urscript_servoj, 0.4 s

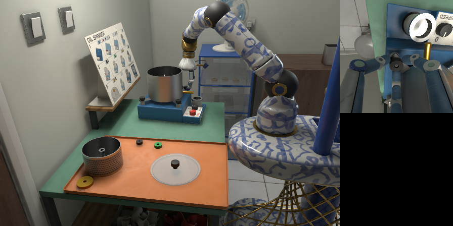R joints 15 43 -45 88 39 68 -133, 440 -333 109, 6 12 -99, 47 87 14, 27, tips 0 -22 146, 18 11 147, -18 11 147. Torso joints 451. Base. Camera 280 945 594, 17 -88 -44, -98 -18 -4
servoj([0.2703, 0.7505, -0.7825, 1.5407, 0.6862, 1.1811, -2.3162])
rq_move(207)
set_thumb([0.000, -0.022, 0.146])
set_index([0.018, 0.011, 0.147])
set_middle([-0.018, 0.011, 0.147])
set_torso([0.451])
set_base([0.000, 0.000, 0.0000])

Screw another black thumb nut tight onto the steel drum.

servoj([0.2695, 0.7499, -0.7835, 1.5422, 0.6874, 1.1803, -2.3132])
rq_move(246)
set_thumb([0.000, 0.004, 0.133])
set_index([-0.013, -0.007, 0.125])
set_middle([0.013, -0.007, 0.125])
set_base([0.000, 0.000, 0.0002])
